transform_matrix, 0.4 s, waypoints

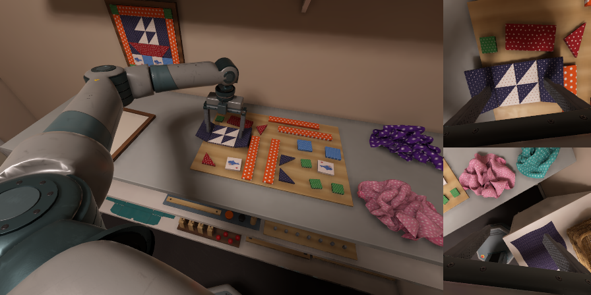R 452 -366 274, 0 0 -100, -32 -95 0, 128. L 632 375 39, 0 1 -100, 31 -95 -1, 128. Base. Head 34 47. Camera 121 44 588, 57 38 -73, 56 -83 0
right matrix: 0.946 -0.324 0.002 0.452 -0.324 -0.946 0.002 -0.366 0.001 -0.002 -1.000 0.274; gripper: 0.128
left matrix: 0.951 0.309 -0.001 0.632 0.309 -0.951 0.006 0.375 0.001 -0.006 -1.000 0.039; gripper: 0.128
base: 0.000 0.000 0.000
head: 0.592 0.813

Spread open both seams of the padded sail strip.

right matrix: 0.946 -0.324 0.002 0.452 -0.324 -0.946 0.001 -0.366 0.001 -0.002 -1.000 0.274
left matrix: 0.951 0.309 0.001 0.632 0.309 -0.951 0.004 0.375 0.002 -0.004 -1.000 0.036
